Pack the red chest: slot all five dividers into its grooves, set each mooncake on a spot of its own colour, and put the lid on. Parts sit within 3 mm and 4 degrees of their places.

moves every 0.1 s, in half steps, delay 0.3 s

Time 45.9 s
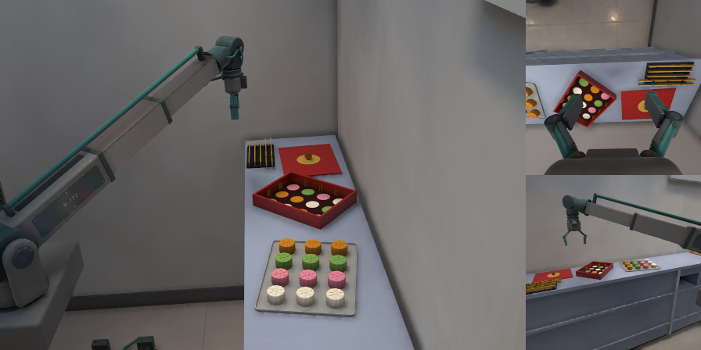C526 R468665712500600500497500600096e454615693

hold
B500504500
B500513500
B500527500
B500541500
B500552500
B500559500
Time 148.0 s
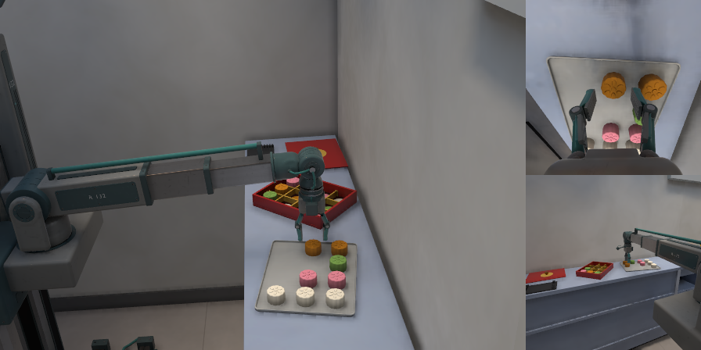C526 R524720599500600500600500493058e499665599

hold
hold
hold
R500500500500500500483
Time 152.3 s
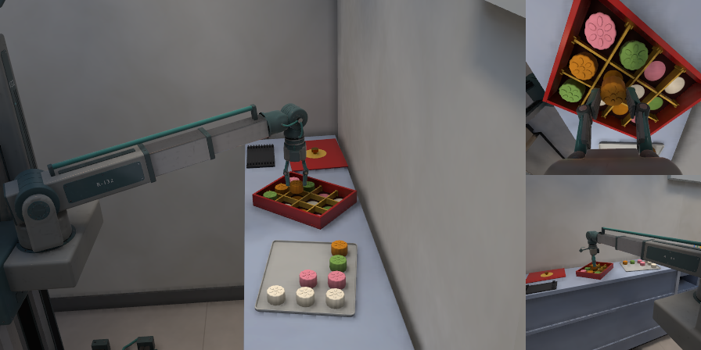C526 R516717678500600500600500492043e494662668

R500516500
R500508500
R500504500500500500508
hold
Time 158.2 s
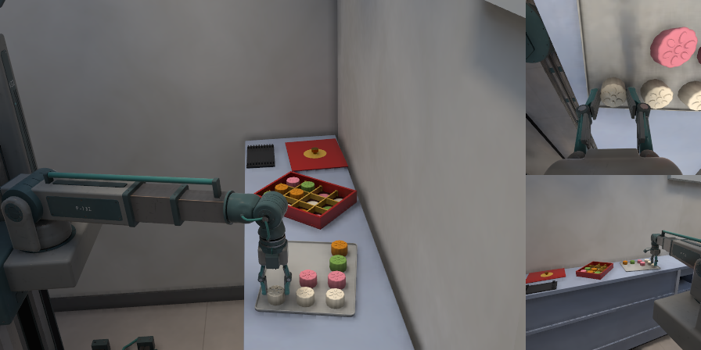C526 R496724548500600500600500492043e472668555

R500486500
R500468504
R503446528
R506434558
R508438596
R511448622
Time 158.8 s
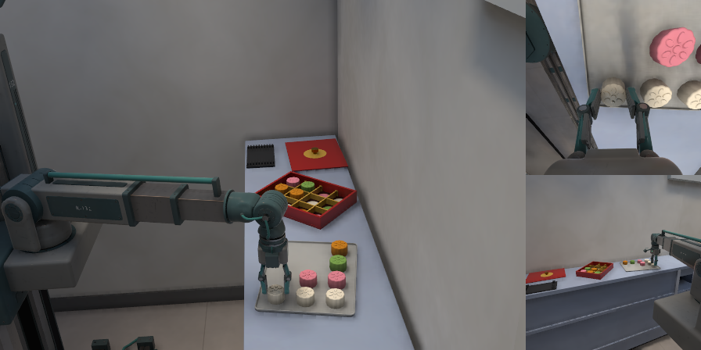C526 R496721548500600500600500492043e472665555

R512464640
R512472649
R513480652
R512482654
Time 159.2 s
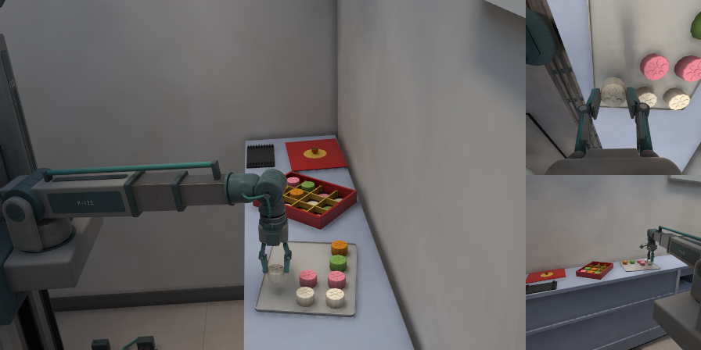C526 R498711565500600500600500492043e473658570

R512486654
R512488654
R512490654500502500500
R515492653
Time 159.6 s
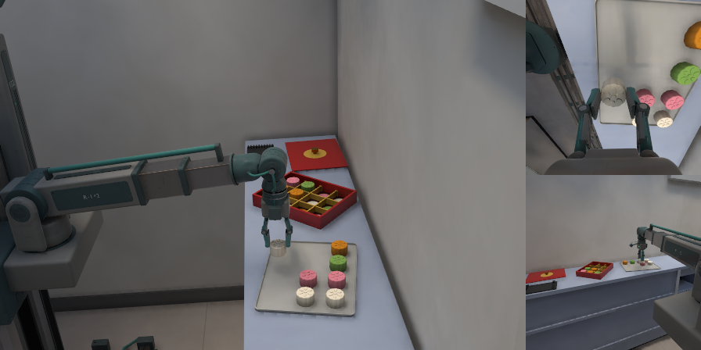C526 R499709586500600500600500492043e475655590

R514494654
R514496654
R512498654
R512500654
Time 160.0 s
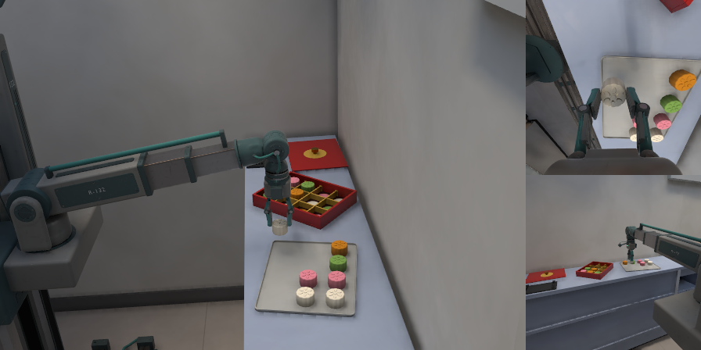C526 R501707610500600499600500492043e477654611

R512502654
R513504652
R512508645
R512512636
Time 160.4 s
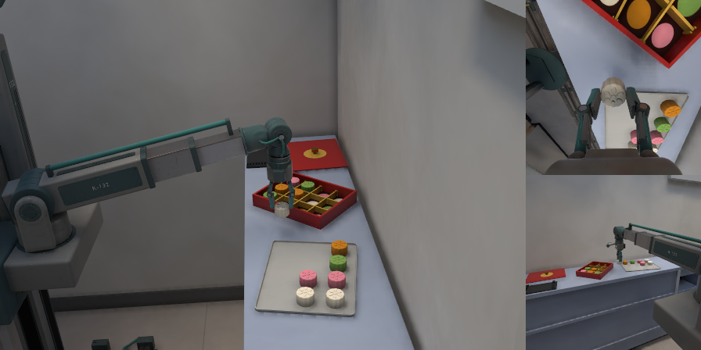C526 R504707634500600499600500492043e480654631

R510516615
R507520594
R504522562
R504520535
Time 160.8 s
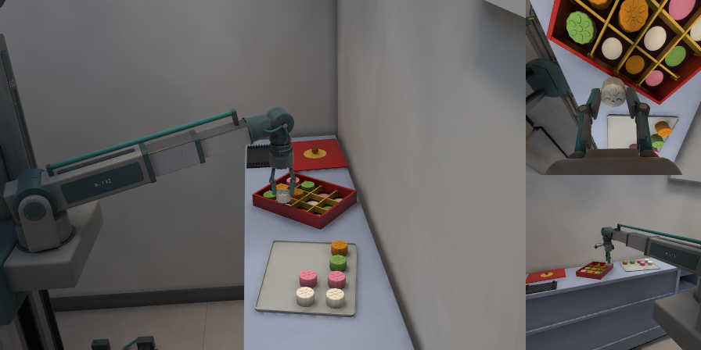C526 R505708656500600499600500492043e482655650

R502516514
hold
hold
hold
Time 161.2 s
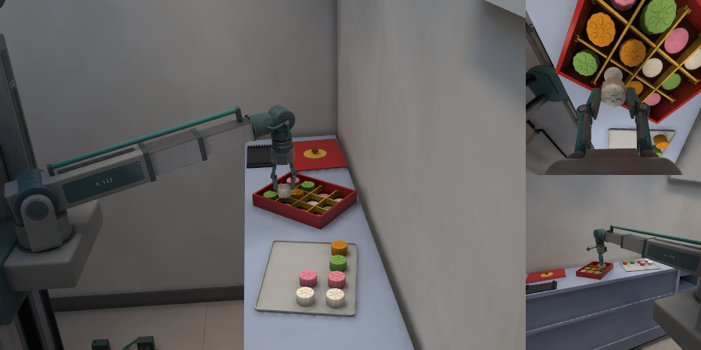C526 R506712666500600500600500491043e483658657

hold
R500512500
R500526500
R500542500
R500550500
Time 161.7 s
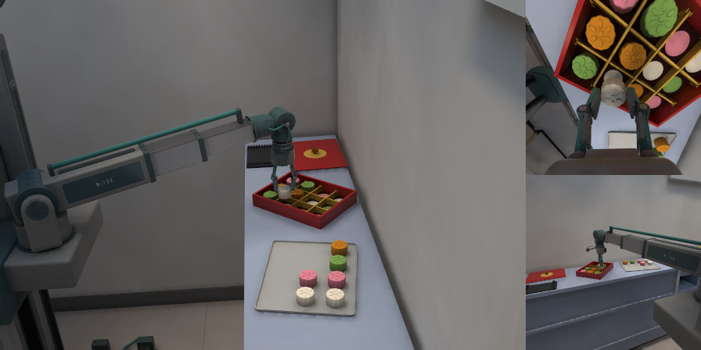C526 R506713667500600500600500492043e483658657

R498546499
R500536500
R500524500
R500516500
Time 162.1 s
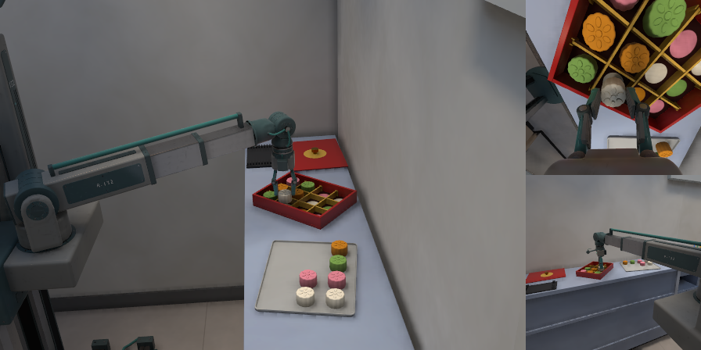C526 R506719667500600500600500492043e483664657

hold
R500504500500500500508
hold
hold
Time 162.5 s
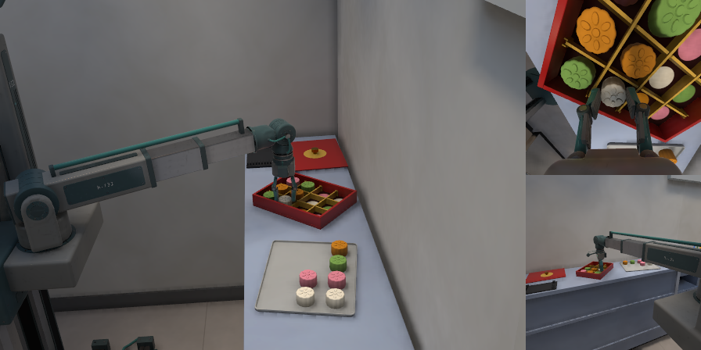C526 R506723667500600500600500492043e483667657

hold
hold
hold
R500486500
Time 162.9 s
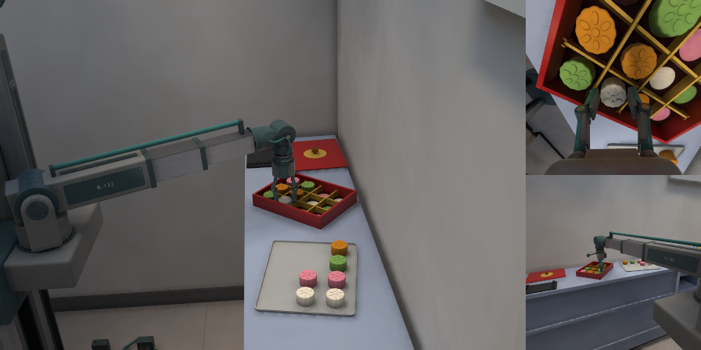C526 R506723667500600500600500492051e483667657

R502472496500500500507
R513458473
R527450446
R544456415
R555466391
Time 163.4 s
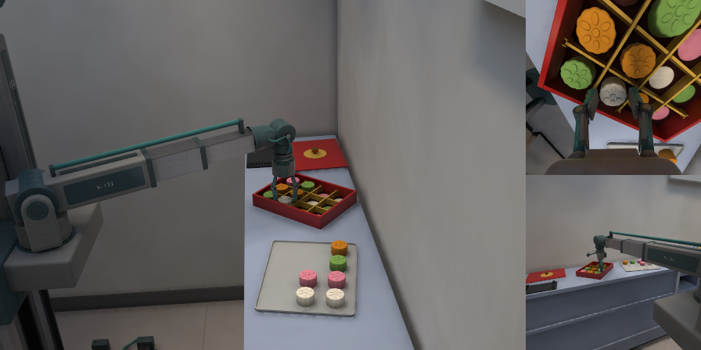C526 R507720666500600500600500492054e484664657

R561478379
R564486373
R566490372
R567492370
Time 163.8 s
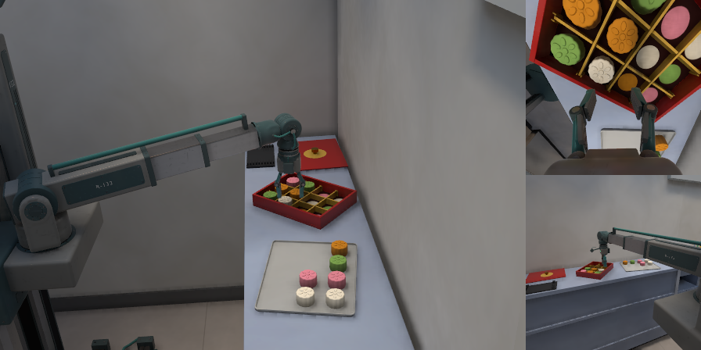C526 R514714651500600500600500492058e491659644

R567496370
R565500369
R565502369
R565504371
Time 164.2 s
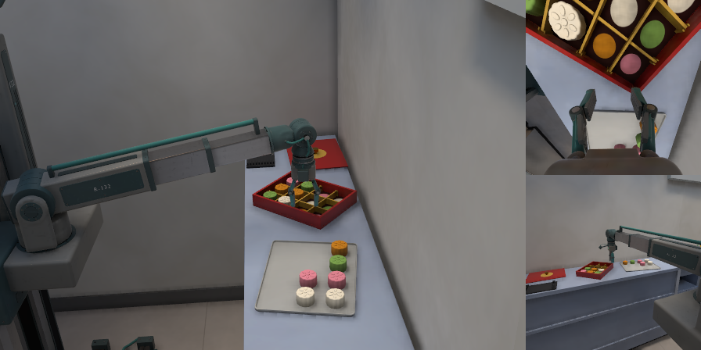C526 R523712634500600500600500492058e500658626

R561508379
R556512389500498500500
R548516407
R538520427
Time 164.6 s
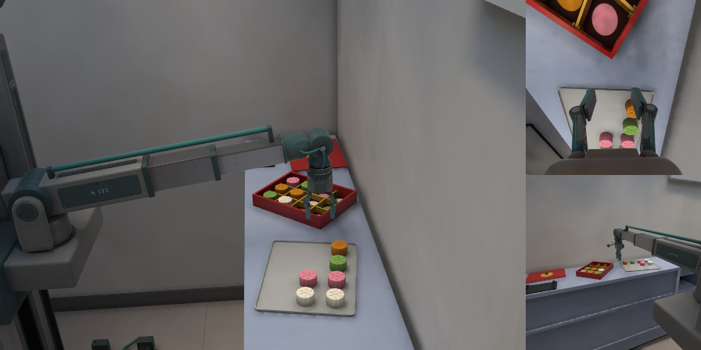C526 R534713613500600500600500492058e510658609

R525520452
R515518474
R506514487
hold
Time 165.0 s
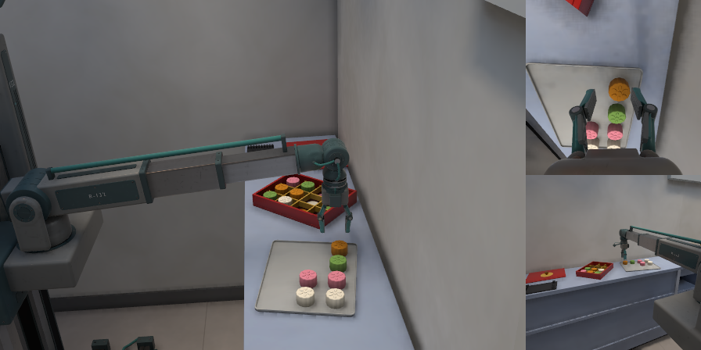C526 R541715599499600501600501492058e517661598

hold
R500502500
hold
hold
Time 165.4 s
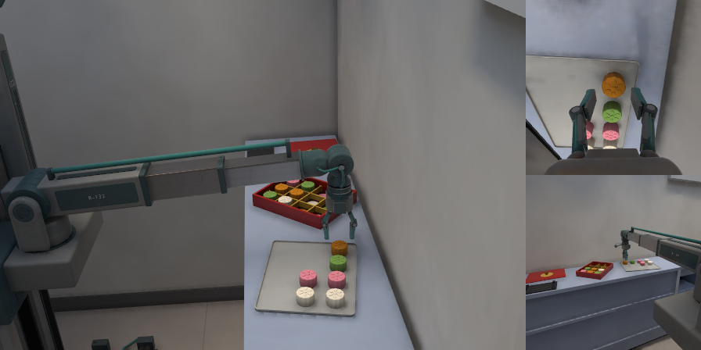C526 R542717597500600500600500492058e518662597

R500514500
R500526500
R500534500
R500534500
R500526500
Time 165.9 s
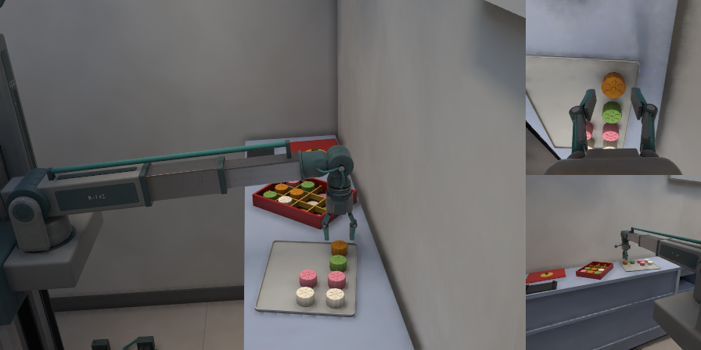C526 R542719597500600500600500492058e518664597

R500516500
R500510500
hold
R500502500500500500483
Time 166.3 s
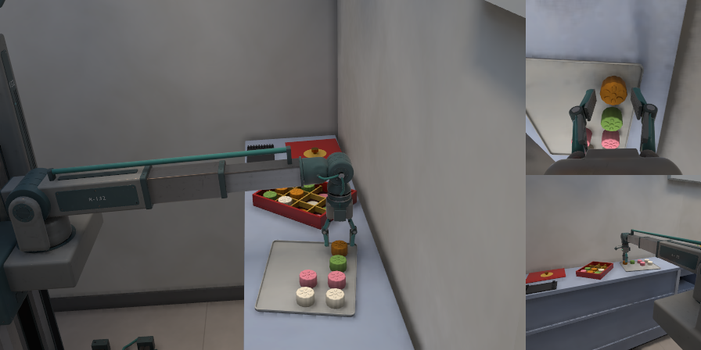C526 R542724597500600500600500492058e518668597

hold
hold
hold
hold
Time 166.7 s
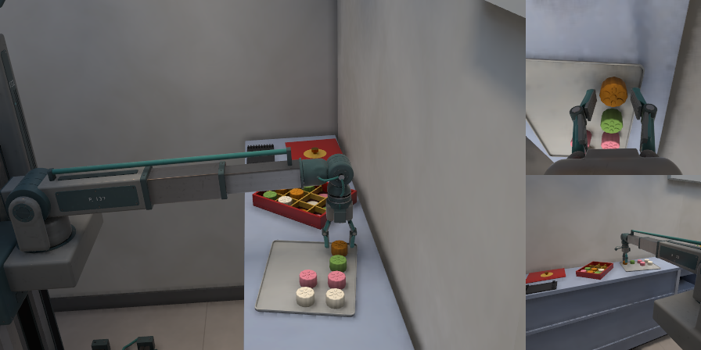C526 R542724597500600500600500492048e518668597

hold
hold
hold
R500488500
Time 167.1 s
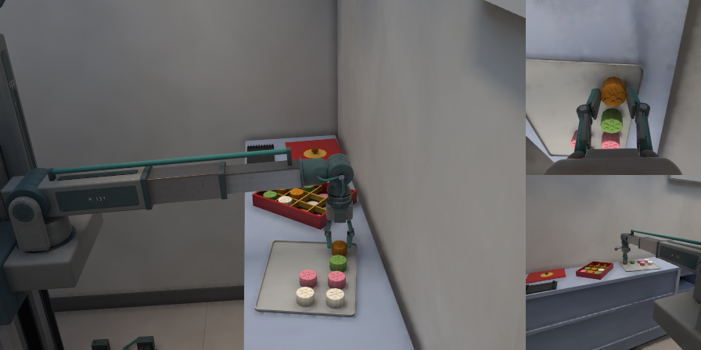C526 R542724597500600500600500492043e518668597

R498472504
R493446519
R483426541
R471426572
R460438600
R452454621
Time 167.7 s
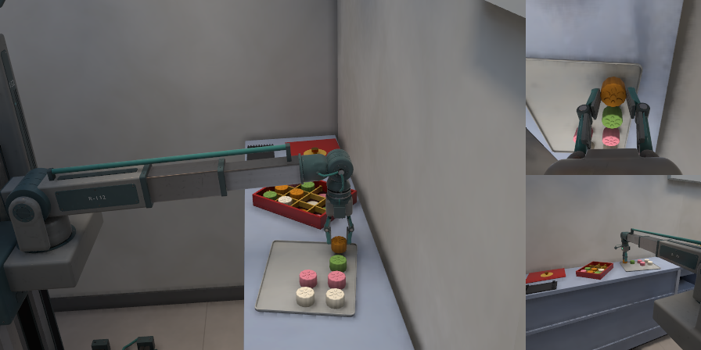C526 R541718599500600500600500492043e517662599

R449466628
R447476632
R446484634500502500500
R445490636
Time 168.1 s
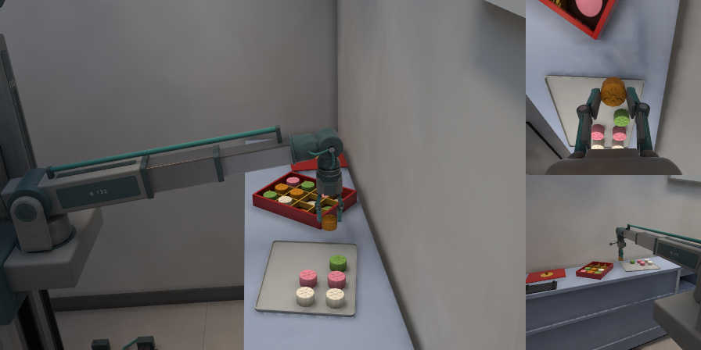C526 R535709616500600500600500492043e510655613

R446496634
R448504626
R453510615
R461518597
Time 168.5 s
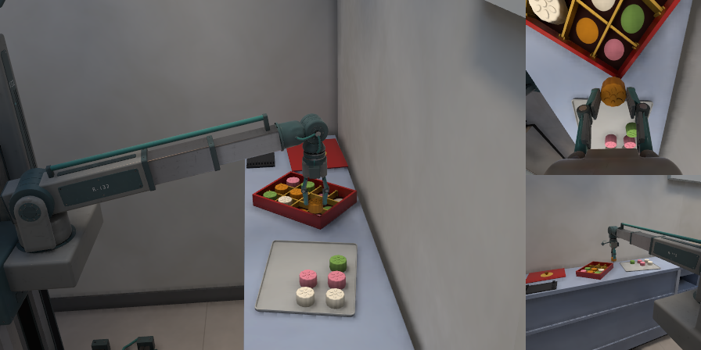C526 R526707637500600500600500492043e502653632

R469524576
R480526548
R490522526
R497516512
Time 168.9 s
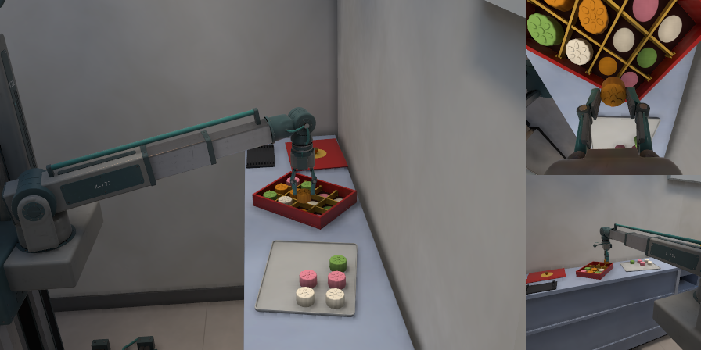C526 R519710654500600500600500491043e496655646

hold
R500506500
hold
hold
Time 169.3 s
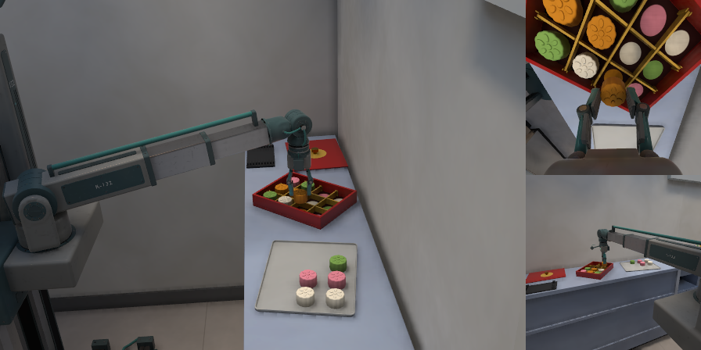C526 R518712656500600500600500492043e495658649

hold
R500512500
R500524500
R500540500
R500548500
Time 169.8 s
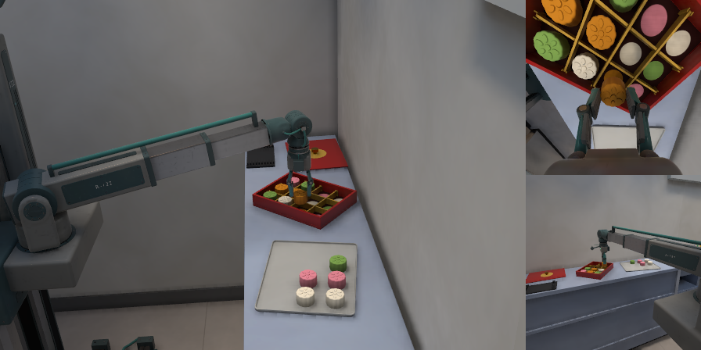C526 R518713656500600500600500492043e495658648

R500546500
R500538500
R500526500
R498516499
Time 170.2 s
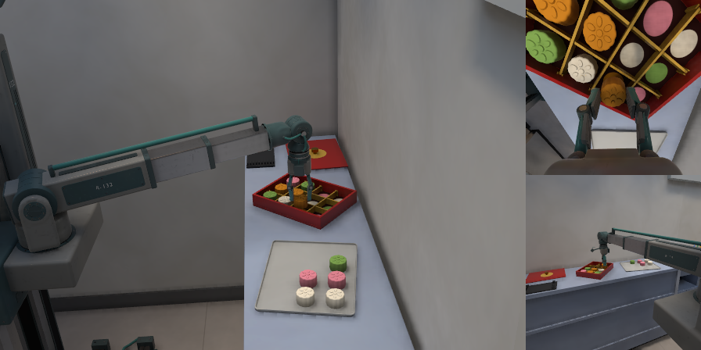C526 R519719656500600500600500492043e495664648

hold
R500504500500500500508
hold
hold
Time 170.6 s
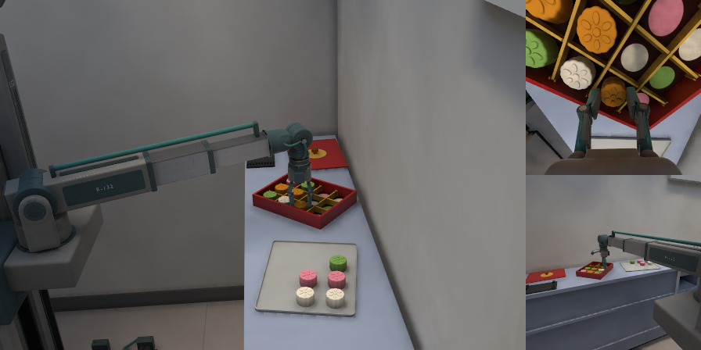C526 R518723656500600500600500492043e495667648

hold
R500500500
hold
hold
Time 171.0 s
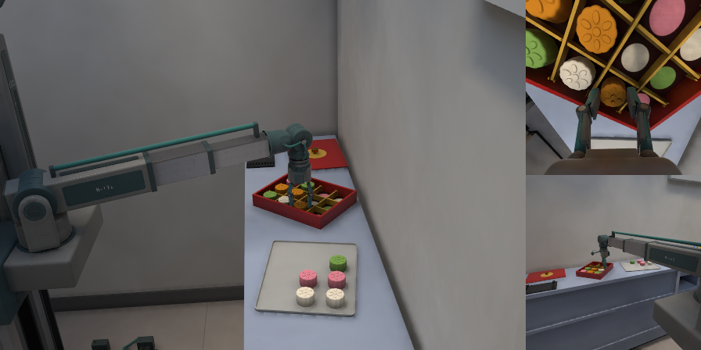C526 R519723656500600500600500492051e495667648

hold
R500484500
R499468493500500500507
R498456462
R496452423
R496460386
